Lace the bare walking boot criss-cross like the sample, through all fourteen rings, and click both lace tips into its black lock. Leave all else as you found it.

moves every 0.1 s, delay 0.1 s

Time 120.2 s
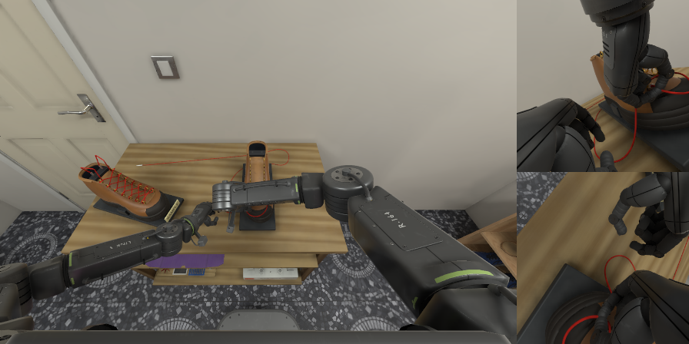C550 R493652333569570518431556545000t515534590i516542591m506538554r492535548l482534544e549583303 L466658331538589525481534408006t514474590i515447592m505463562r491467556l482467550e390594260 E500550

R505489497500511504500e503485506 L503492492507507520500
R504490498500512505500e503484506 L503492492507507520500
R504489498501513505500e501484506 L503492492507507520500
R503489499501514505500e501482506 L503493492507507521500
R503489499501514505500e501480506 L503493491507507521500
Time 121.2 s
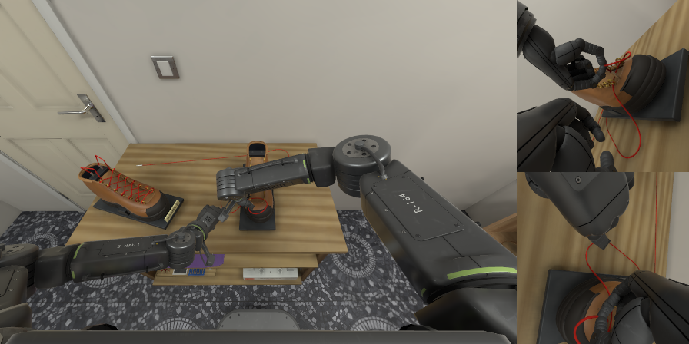C550 R496644331559580493446546571000t515534590i516542591m506538554r492535548l482534544e551568309 L466652324487588545442530424006t514474590i515447592m505463562r491467556l482467550e391591267 E500550

R504490500501514505500e501481503 L503494491507507521500
R503490500500514506500e500479503 L504493492508507520500
R503491500500514506500e501481502 L506493493509508519500
R503490500501515506500e500482502 L511491494510509517500
R503491501501515505500e502489501 L516490495512510516500
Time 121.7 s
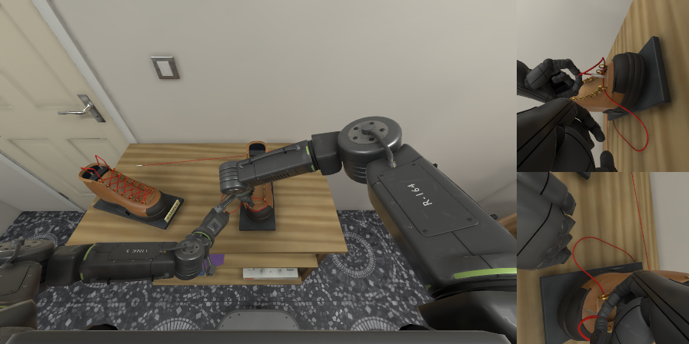C550 R496640331549585482459541582000t515534590i516542591m506538554r492535548l482534544e552560310 L467649322468575558426518435006t514474590i515447592m505463562r491467556l482467550e394593270 E500550

R503492501501514505500e504493501 L521489495513511514500
R502492501500514506500 L524487496514512513500e513512504
R502492501501514506500 L526487497514513512500e512514500
R502492501501514506500 L526487498515513512500e512512500
R502493501501514505500 L525487498515513511500e511513498
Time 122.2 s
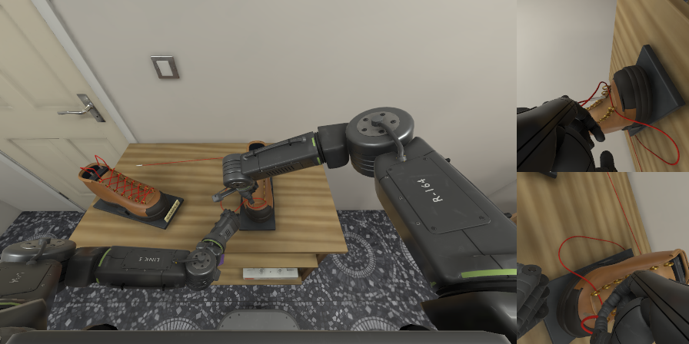C550 R496636332537589473476537590000t515534590i516542591m506538554r492535548l482534544e554555310 L476643321467554578413513453006t514474590i515447592m505463562r491467556l482467550e399597272 E500550

R502493501500514505500e505495500 L525487498515513511500e510511499
R502493501500514506500e503489501 L525487498515513511500
R502492501501514506500 L525487498514513511500
R502492501501514506500 L525489500513512510500
R502492500501514505500 L524491504511510509500
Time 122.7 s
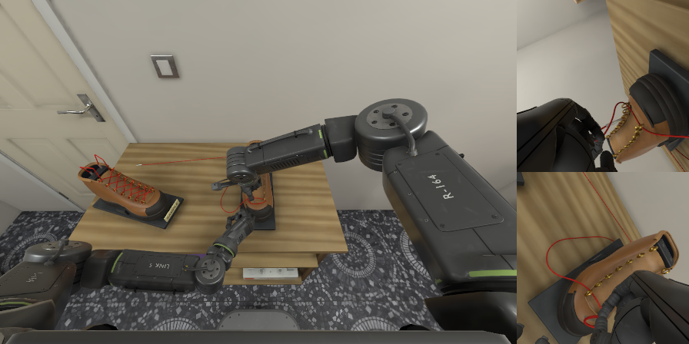C550 R497633333522592468493535594000t515534590i516542591m506538554r492535548l482534544e556551310 L488636321477529593404506474006t514474590i515447592m505463562r491467556l482467550e404601273 E500550

R503493500500513505500 L523494509509507507500
R502494500500511504500 L521497513506505504500
R502495500500509504500 L519500515503503502500
R501496500501508503500 L516502515e515498512
R501497500501506503500 L512501512e512498510
